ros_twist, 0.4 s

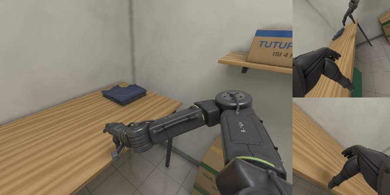R 512 -227 942, 41 2 -91, 91 4 41, 81, tips 13 -11 103, 18 90 104, 4 90 105, -11 90 102, -23 88 86. L 412 178 937, 15 -19 -97, -63 74 -24, 81, tips 12 10 103, 17 -89 104, 3 -89 106, -11 -90 103, -23 -87 86. Base. Head -42 28. Camera 120 -61 1353, 66 -59 -47, -67 -74 0

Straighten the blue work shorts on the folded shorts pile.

finished: true
